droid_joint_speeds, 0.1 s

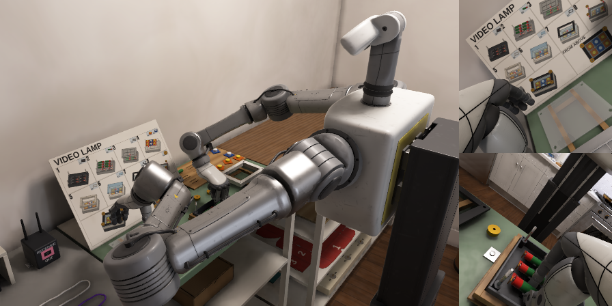R joints 77 19 -96 55 -58 90 45, 535 -2 30, -1 0 -100, -100 1 1, 0, tips 16 38 134, 18 60 135, 7 49 69, -11 47 60. L joints 24 79 -44 134 34 -64 69, 536 351 124, 0 0 -100, -100 0 0, 104, tips 8 17 129, 25 -119 131, 6 -119 132, -11 -120 128. Torso joints 796. Base. Camera -246 914 830, 56 -70 -45, -78 -63 1

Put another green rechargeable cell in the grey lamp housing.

[-0.03, -0.04, -0.02, -0.10, -0.01, 0.01, -0.07, 1.00, 0.012, 0.000, 0.006, 0.000, 0.000, 0.000, 0.000, 0.000, 0.000, 0.000, 0.000, 0.000, 0.01, -0.01, -0.01, -0.02, 0.01, 0.00, -0.01, 0.00, 0.000, 0.000, 0.000, 0.000, 0.000, 0.000, 0.000, 0.000, 0.000, 0.000, 0.000, 0.000, -0.002, 0.000, 0.000, 0.00]
